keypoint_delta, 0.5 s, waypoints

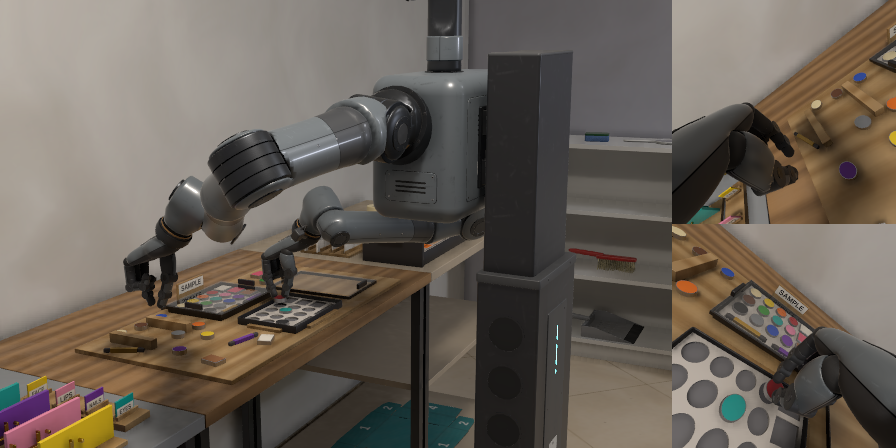R -130 560 1901, 0 100 1, -84 -1 54, 0, tips 15 35 124, 24 57 125, 6 45 63, -14 43 56. L -338 481 1583, -1 100 0, 91 1 -43, 3, tips 17 -32 124, 25 -60 125, 6 -44 75, -13 -40 67. Base. Camera 611, 0 21 98, 100 1 0

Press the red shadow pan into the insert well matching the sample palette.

R500511498t502511497i499488495m500500500r500500500 L500500500496500502504500498t500500500i500501500m500500500r500500500
